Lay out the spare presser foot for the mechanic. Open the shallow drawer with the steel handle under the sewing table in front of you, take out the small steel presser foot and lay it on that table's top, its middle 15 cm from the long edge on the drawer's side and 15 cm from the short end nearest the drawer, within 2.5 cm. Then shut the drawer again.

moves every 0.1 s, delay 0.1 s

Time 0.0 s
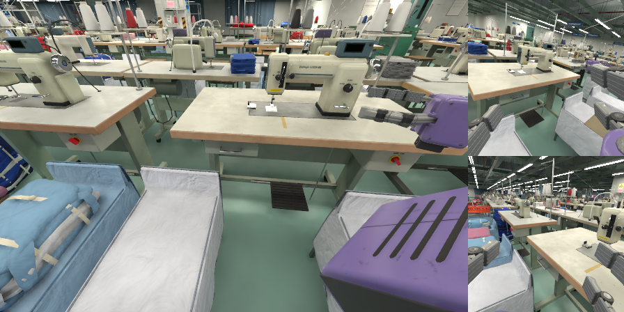C538 R572537344422507562562517576128e630562227 L420526290577507563560461430128e394593212

hold
R499503500501500499500
R497508500502500498500
R494517499504500495500
R490527499506500492500
R485535500507500490500
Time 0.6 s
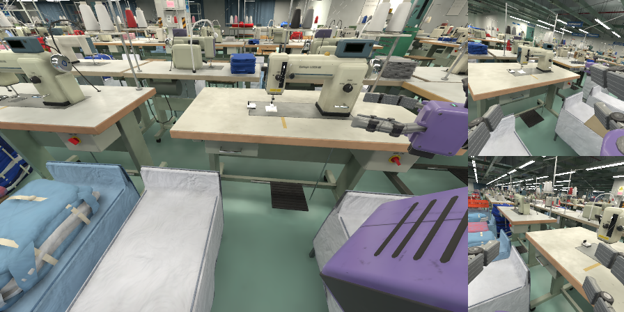C538 R569544344423509563563508577128e629566226 L420526290577507563560461430128e394593212

R480542501508499487460
R477544503508499485460
R474543504508499484460
R471541506507498484460
R468539509505498484460
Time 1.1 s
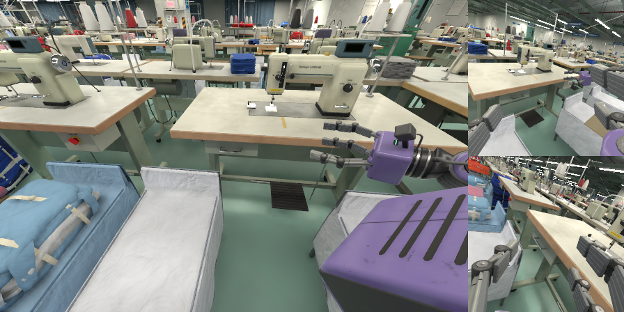C538 R557566345425519563561481577075e626572226 L420526290577507563560461430128e394593212

R466535512503498483464
R464531515501498483500
R463526515500497484500e516460558
R464520515500497485500e501495555
R466515517499499485500e491519553
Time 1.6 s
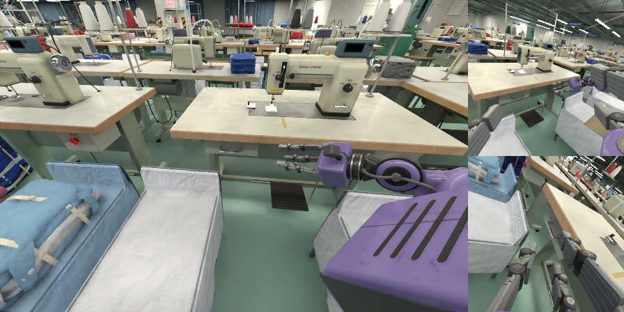C538 R537583353430538560547461579030e634557248 L420526290577507563560461430128e394593212

R464512521498500484500e484521563
R461511524498501483500e478515572
R461508525499501482500e472505576
R463505523499502482500e468489577
R466504522500503483500e466474573
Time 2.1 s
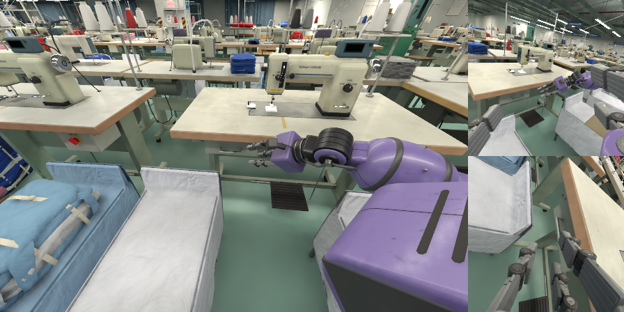C538 R516589365446560559533451580029e625566284 L420526290577507563560461430128e394593212

R469503520501504483500
R475503517502504484500
R478503515503504485500
R482504511503504487500e462456539
R490503511504504489500e470477526
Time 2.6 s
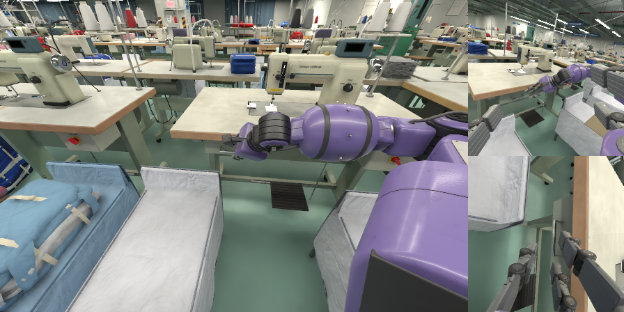C538 R501591376474571566522438575029e600541323 L420526290577507563560461430128e394593212

R493505509504504489500e471508520
R491507508505504487500
R489508507507504486500
R491508504507503488500
R494506502506503491500
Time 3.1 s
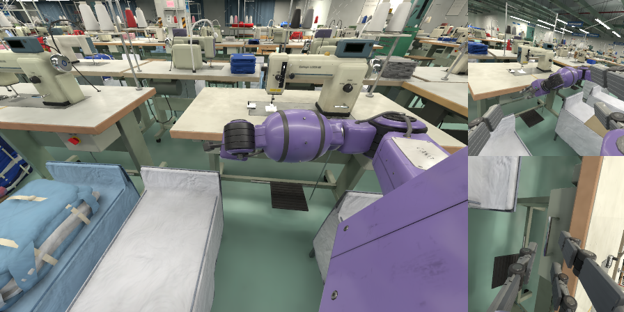C538 R497595381494567574513427567029e587551332 L420526290577507563560461431128e394593212

R497504501505502493500
R498503501503501496500
hold
hold
R500501500500500500500
R500503503
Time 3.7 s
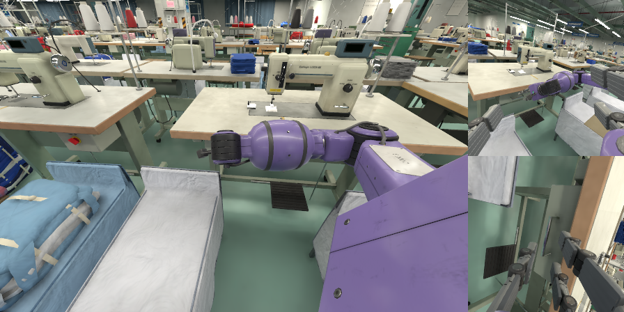C538 R496596382502563578508422562029e579558334 L420526290577507563560461430128e394593212

R500506508
R501511514
R501515519
R501516519
R501514517
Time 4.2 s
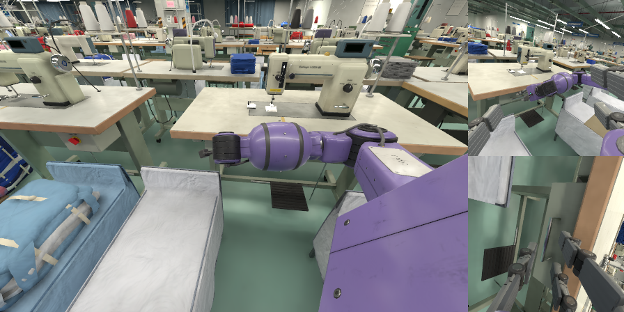C538 R496601388503563578508422562029e579560334 L420526290577507563560461430128e394593212

R501512516
R500512514
R500510511
R500506508
R501503504
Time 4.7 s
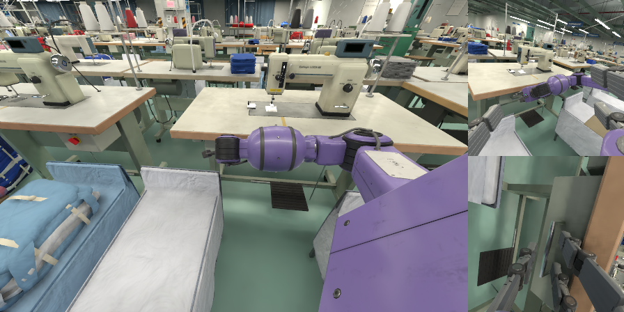C538 R497608396503563578508422563029e578562333 L420526290577507563560461430128e394593212

R500501501
hold
R500499500500500500470
hold
R500500500
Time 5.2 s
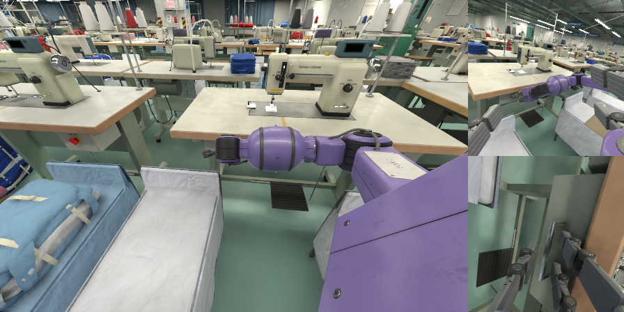C538 R497609397502563578508422562029e578563333 L420526290577507563560461430128e394593212

hold
hold
hold
hold
R499500495
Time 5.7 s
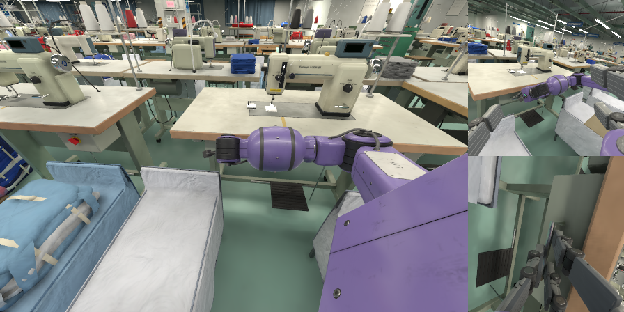C538 R497608397502563578508422562008e578563333 L420526290577507563560461430128e394593212

R499500489
R497500477499500500500
R496500466497500500500
R495500457494500500500
R495500453492500501500
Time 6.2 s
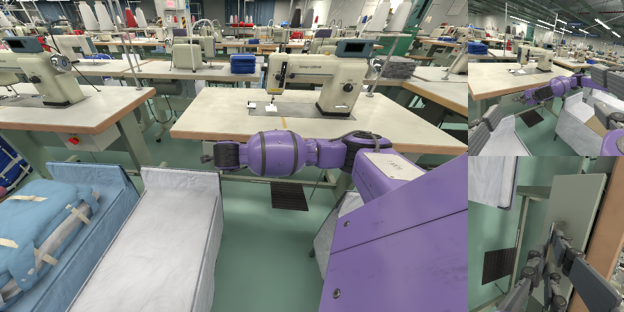C538 R495608387502564577508423563008e578563333 L420526290577507563560461430128e394593212

R494500450491500501500
R494500450490500501500e494499503
R494500450489500501500e492492506
R494500450490500501500e490489508
R494500450490500501500e487490509
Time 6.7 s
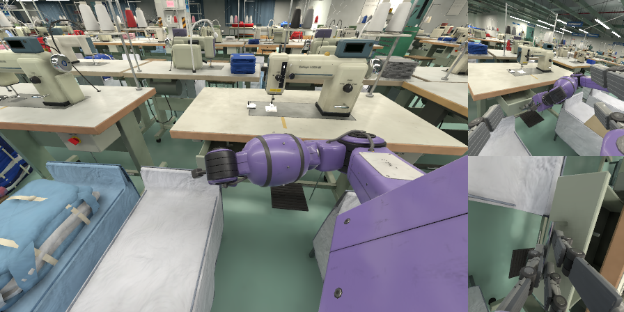C538 R492608363501575567509434574008e576564334 L420526290577507563560461430128e394593212

R494500452490500501500e486493508
R495500459491500501500e487496506
R496500467494499501500e488496505
R497501475496499501500e490496504
R498501482e493497502
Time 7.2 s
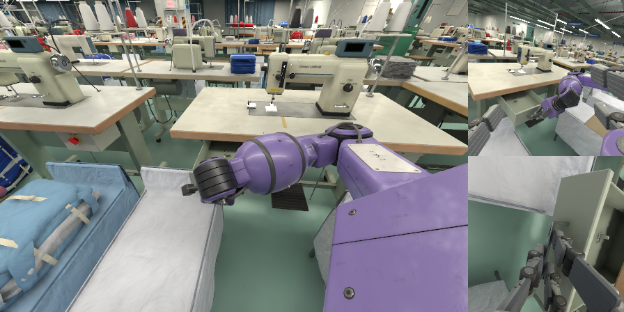C538 R490608343500581558510442581008e569560338 L420526290577507563560461430128e394593212

R498501488e496498501
hold
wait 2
R499501495498500500518
hold
hold
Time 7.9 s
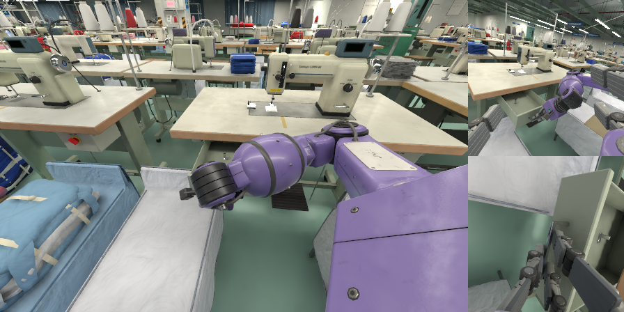C538 R490608340500582558510443581008e566559339 L420526290577507563560461430128e394593212

hold
hold
hold
R500497499
R500493496e498493503
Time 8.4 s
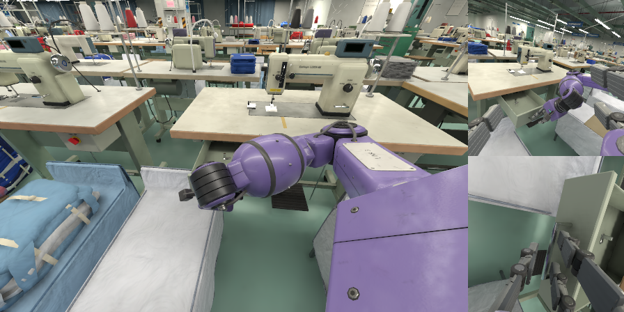C538 R489608339500583556510444582026e566559339 L420526290577507563560461430128e394593212

R500487493e496491504
R500479491500500501500e494498502
R499473498499499501500
R498471514499498502500e510469503
R497472530499498503500e522458501
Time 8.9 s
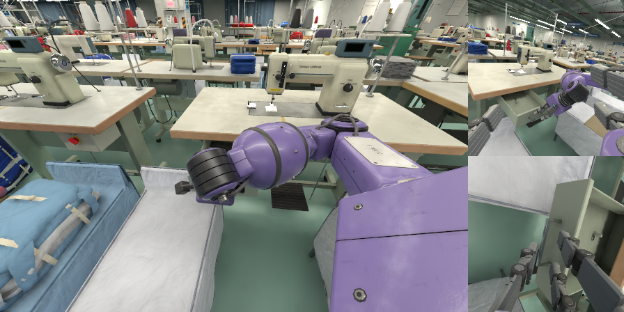C538 R489597337498583556510445583026e565556340 L420526290577507563560461430128e394593212

R498476540499498504500
R498483546499498504500
R498492549499498504500
R499498550499497504500
R499501551499497504500
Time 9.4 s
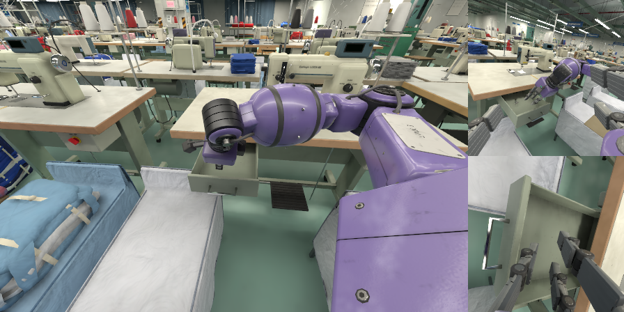C538 R488588361491584554511447584026e577539338 L420526290577507563560461430128e394593212

R500505550500498504500
R500509549500498504500
R499515541500498504500
R499523529500498504500
R500526516
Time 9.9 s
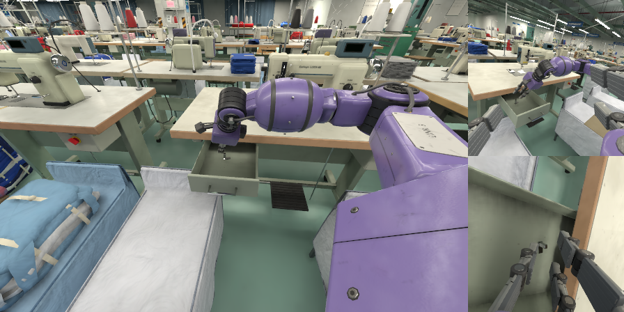C538 R488593386482584551511450586026e581537336 L420526290577507563560461430128e394593212

R500520506500499501500
R499512501
hold
hold
hold
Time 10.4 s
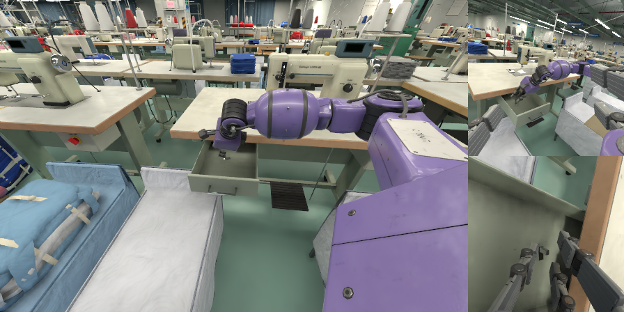C538 R488600389480584551510450586026e581541336 L420526290577507563560461430128e394593212

R501499502499500500481
R501496504
R501494505498500501500
R501494505497500501500
R500495505
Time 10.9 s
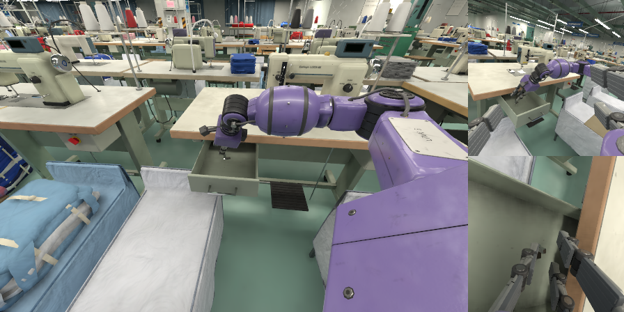C538 R488598391480585549511452587018e581540336 L420526290577507563560461430128e394593212

R499498506498500500500
R498508509
R496518511
R495523512
R494523513
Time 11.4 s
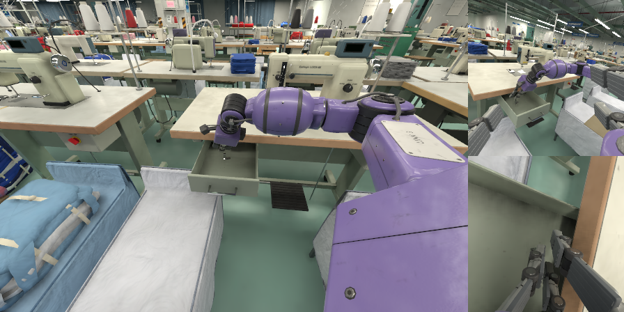C538 R487602395479586547511455589004e579543337 L420526290577507563560461430128e394593212

R495520511
R496517509
R497512506
R498508504500500500500
R499504501497500500500
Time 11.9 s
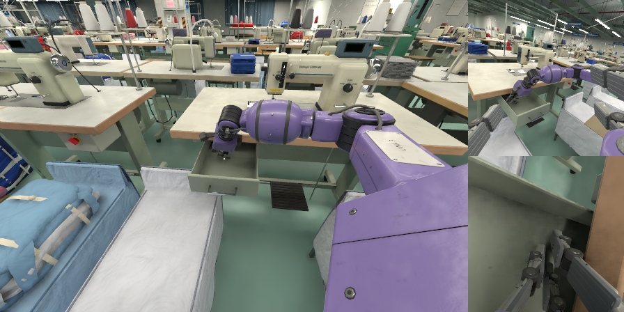C538 R485612400480586547511455588004e575550338 L420526290577507563560461430128e394593212

R499500497493500501500
R500498493489501501500
R500498491487500501500
R498498489487500502500
R498499487489500502500
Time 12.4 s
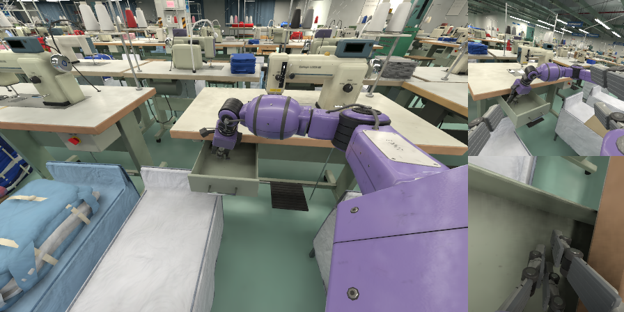C538 R484612397478593529512473596004e572550339 L420526290577507563560461430128e394593212

R498500484493500501500
R498500481
R498500480
R498500482
R498500485
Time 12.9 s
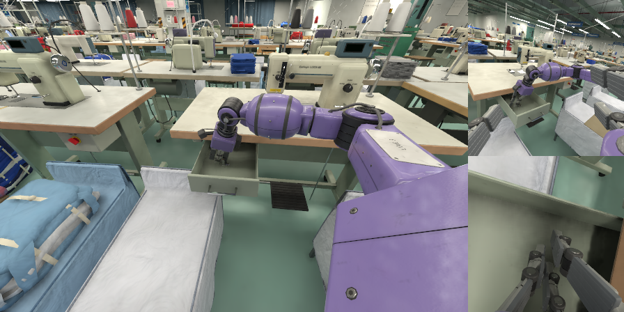C538 R483612388477594523512479597004e574549338 L420526290577507563560461430128e394593212

R499500490
R500498498
R501494505
R501485506
R500477503500499499521
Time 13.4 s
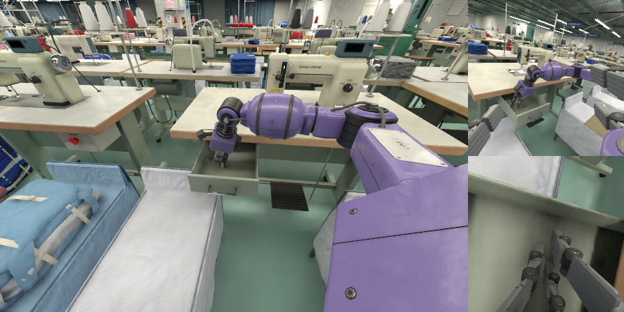C538 R483610386477594523512479597004e575548338 L420526290577507563560461430128e394593212

R501476500499495497500
R502481498497492495500
R503490497496489494500
R503498496496487492500
R504501496495486492500
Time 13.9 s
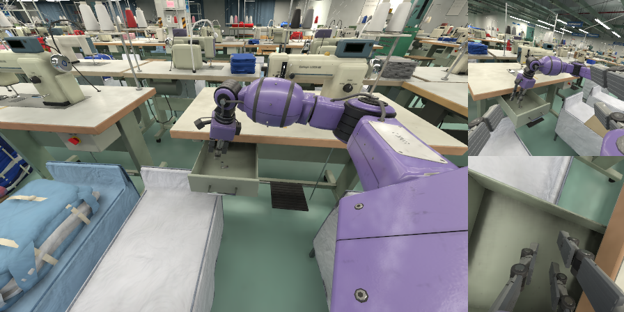C538 R484600385482597516497483599025e572545339 L420526290577507563560461430128e394593212

R504502496495486492500
R504504496495486492500
R503505496496486492500
R503504496496488492500
R503503497497490493500
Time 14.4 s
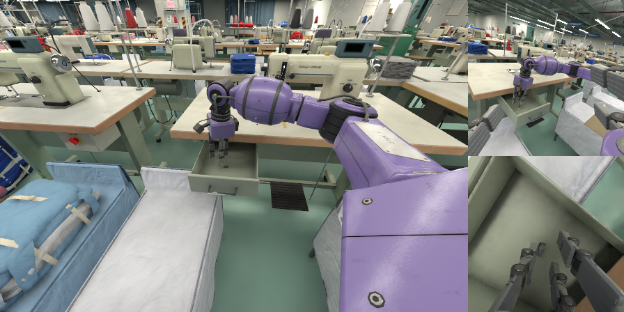C538 R486602383496600502467496594025e564546342 L420526290577507563560461430128e394593212

R502503498498493496500
R502502499499496498500
hold
hold
R499503499500498500500
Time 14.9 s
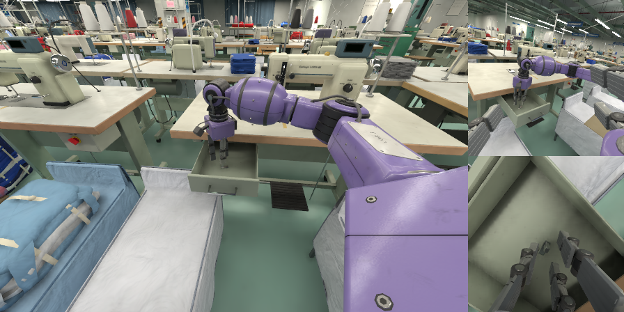C538 R487603382500600500460500592025e562547343 L420526290577507563560461430128e394593212

R500508499500496500500
R500515499500496500500
R500520499500496500500
R501519499
R500514500500499500500
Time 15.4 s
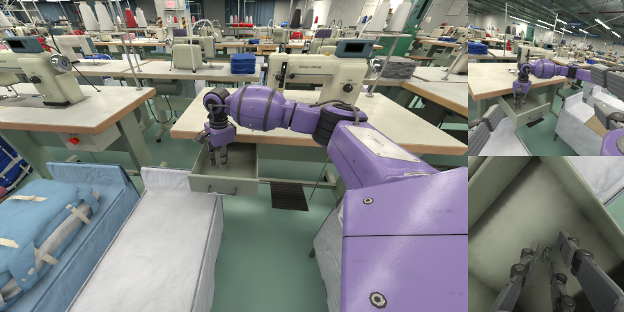C538 R487610381500600500454500589025e562549342 L420526290577507563560461430128e394593212

R500510500
R500508500
R500505500
R500505500500500500490
R500505500500500500490
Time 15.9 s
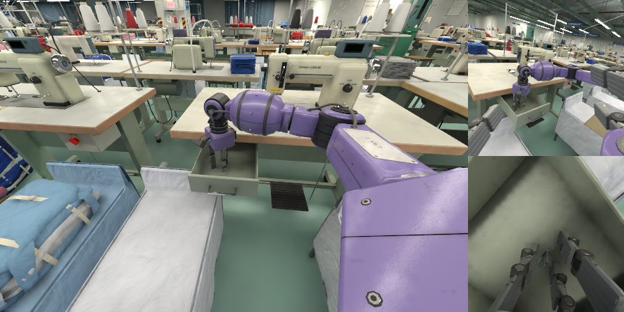C538 R487613382500600500453500588025e561551342 L420526290577507563560461430128e394593212

R500505500500500500490
R500505500500500500483
hold
hold
hold
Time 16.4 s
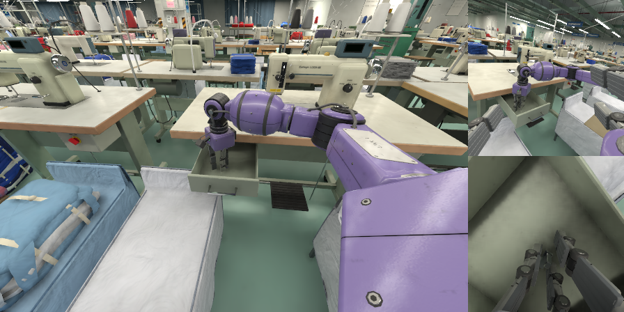C538 R487614382500600500453500588012e561551342 L420526290577507563560461430128e394593212

hold
R500501500
R500496500
R500487500
R500478500
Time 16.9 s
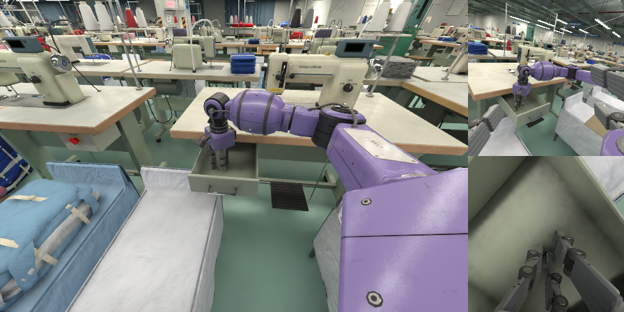C538 R487612381500600500453500588011e562551342 L420526290577507563560461430128e394593212

R500473500
R500469500
R500472500
R500480500
R500489500
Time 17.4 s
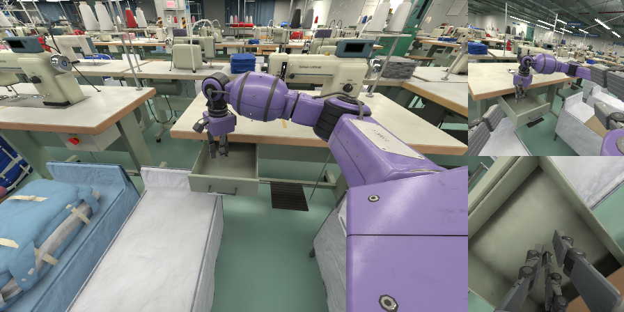C538 R487598381500600500453500588011e562545343 L420526290577507563560461430128e394593212

hold
hold
hold
R500496501500502501500
R500491501501504502500
R500483501501506503500
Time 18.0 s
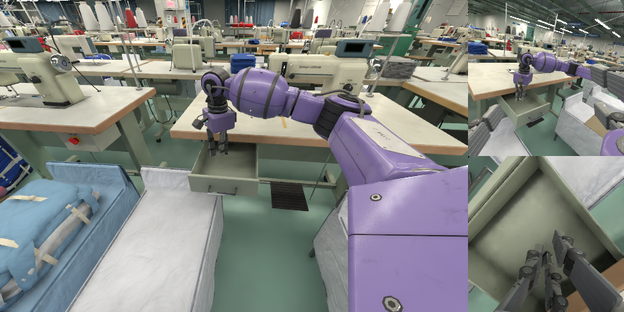C538 R487595382499600500455499589011e562543343 L420526290577507563560461430128e394593212

R499476502502509504500
R497472507502512506500
R496472513502514507500
R495477520503515507500
R493482525503516507500
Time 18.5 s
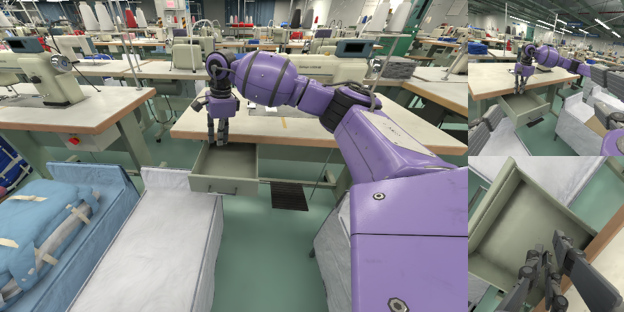C538 R486582385490599505473493596011e564539343 L420526290577507563560461430128e394593212

R492488531503516508500
R490492536504515508500
R490495539504515507500
R489496541504515507500
R489496541504515507500
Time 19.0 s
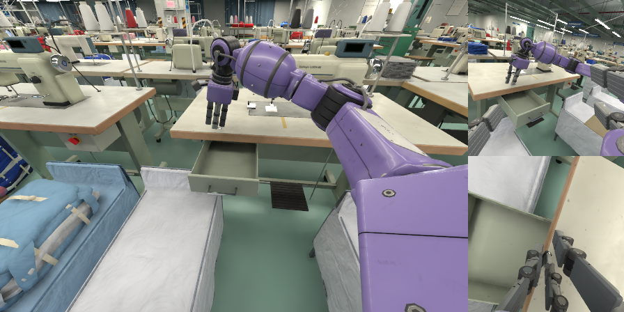C538 R482576403480597514504486599011e558539344 L420526290577507563560461430128e394593212

R489496541504515507500
R489497541505515507500
R489497541505515507500
R490496541504515507500
R490497539504514507500
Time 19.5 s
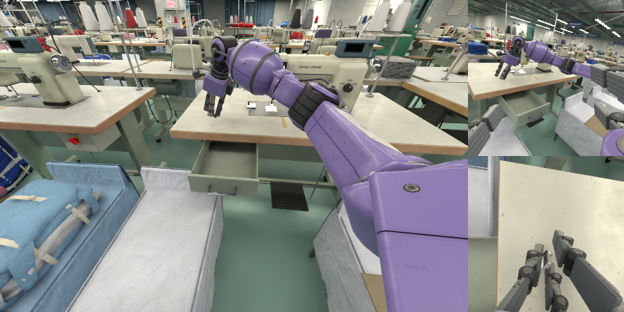C538 R476574425473592527534483593011e545539346 L420526290577507563560461430128e394593212

R492503531504511505500
R496510523503508503500
R499515516
R500516509
R500514504501500500500
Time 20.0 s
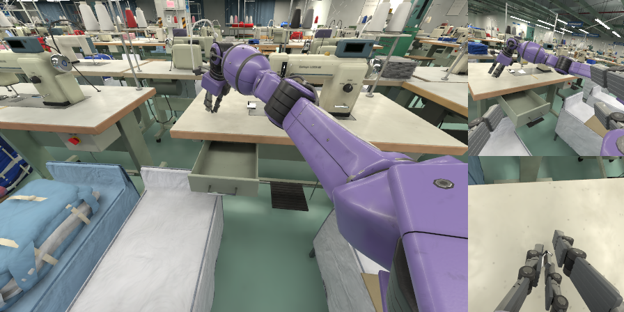C538 R473576441470589536551483584011e531537346 L420526290577507563560461430128e394593212

R500510501501500500515
R500504500
hold
hold
hold
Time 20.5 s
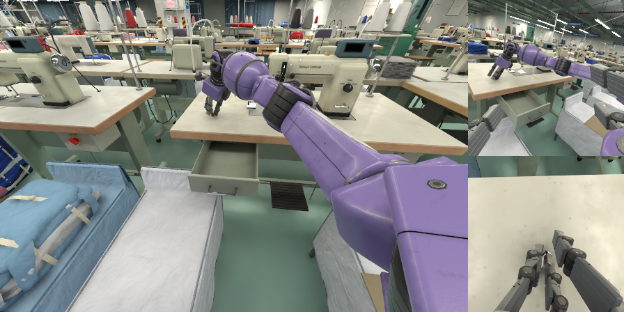C538 R473581442470588537551482584011e531539346 L420526290577507563560461430128e394593212

hold
hold
hold
R502496498
R504489496
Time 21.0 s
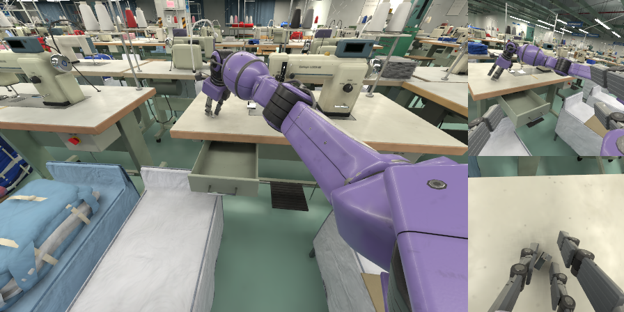C538 R473580441471588537551482584026e532539346 L420526290577507563560461430128e394593212

R507479492
R509472487
R511473479500499499500
R511480471500498497500
R509493460500497495500
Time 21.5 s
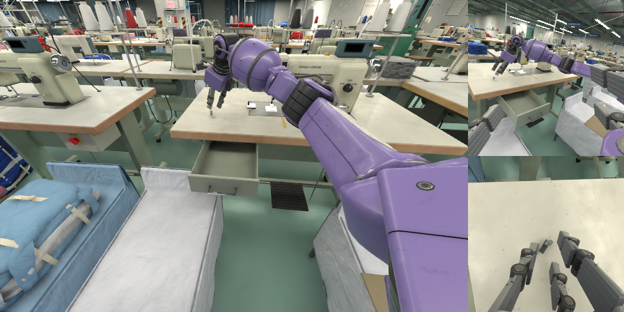C538 R478568434472588537550481584026e542537346 L420526290577507563560461430128e394593212

R508506452500496494474
R507512448499495493500
R507513448499495492500
R506513448500495492500
R506513448499495492500
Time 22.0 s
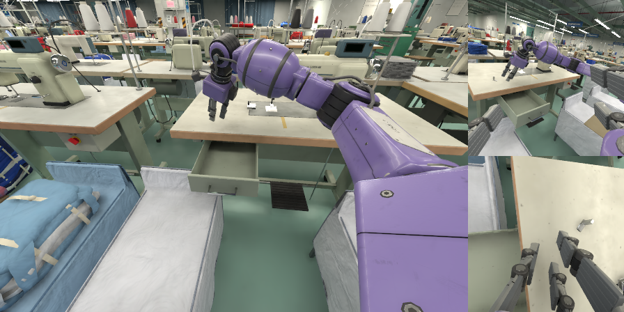C538 R482572407481591537541473587018e562538343 L420526290577507563560461430128e394593212

R507512448499496493500
R507512448499496493500
R507513448499495492500
R506513448499495492500
R506513448499495492500
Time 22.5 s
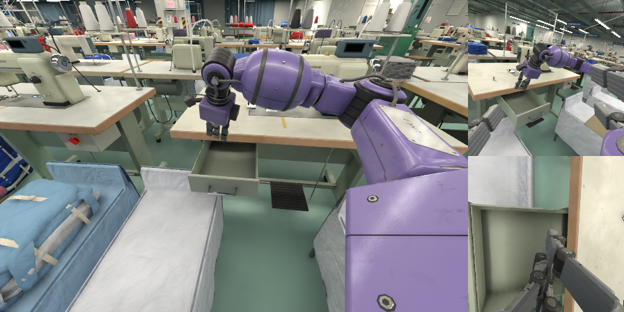C538 R485579375491593537528467590000e573535340 L420526290577507563560461430128e394593212

R506512448500495492500
R506513448500496492500
R506516450499496493500
R505522454499496494500
R504528459500497494500
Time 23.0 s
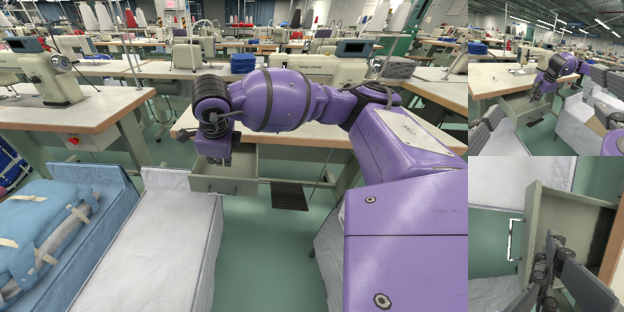C538 R488587348501593537516463592000e570539341 L420526290577507563560461430128e394593212

R502534467500498495500e485520503
R501537475499498497500
R500537482
R500535487
R499526493
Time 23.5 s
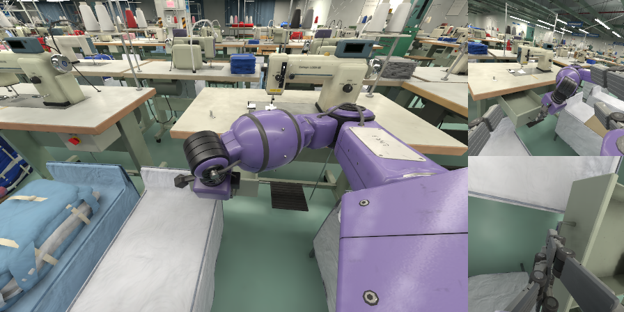C538 R489605335504593537512462592000e566549341 L420526290577507563560461430128e394593212

R500516497500500500500
R500508498
R500502499
hold
hold
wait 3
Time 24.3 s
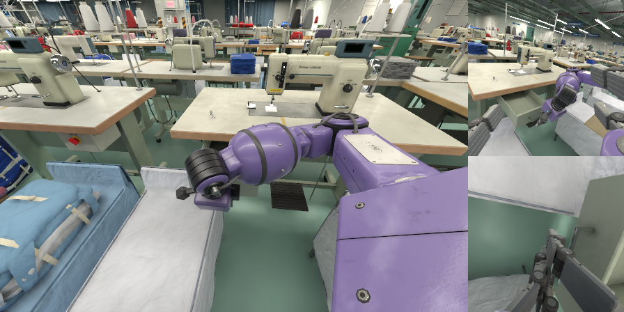C538 R489612334504593537511462592000e565554341 L420526290577507563560461430128e394593212

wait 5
R500500505
R501500511
R502500518
R503500524501500500500
R504500532502500499500
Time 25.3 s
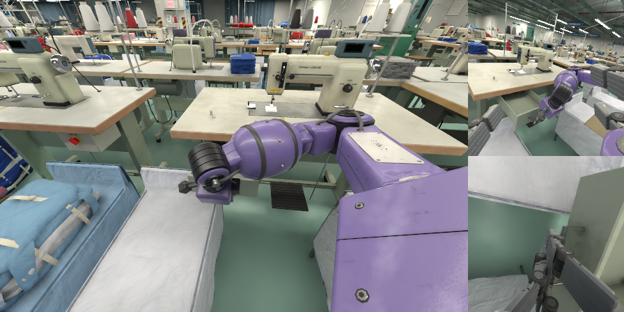C538 R489612339504593537511463592000e567552340 L420526290577507563560461430128e394593212

R505502542503500499500
R506502548504500500500
R506501549504500500500
R506500549504501500500
R506500550504501500500
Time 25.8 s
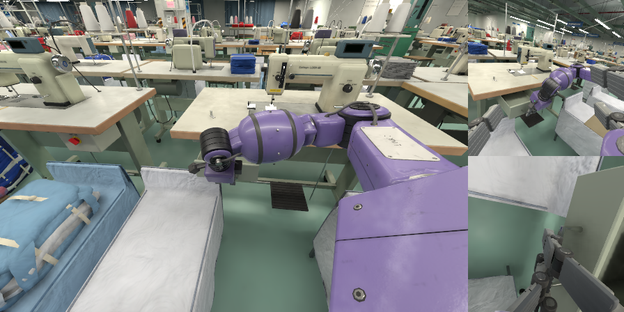C538 R492612364505591542511458590000e573547339 L420526290577507563560461430128e394593212

R506500550505500499500e503494500
R506499550505500499500e500494501
R506499547505501500500
R506499543504501500500
R505498534503500499500
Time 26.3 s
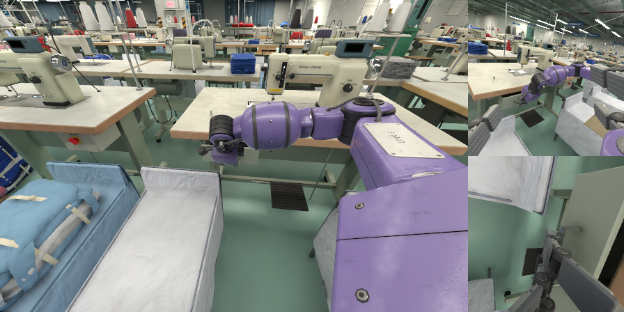C538 R495612385506588547511453587000e573545339 L420526290577507563560461430128e394593212

R504498527503500499500
R503498522
R503498519
R503498516
R502498514
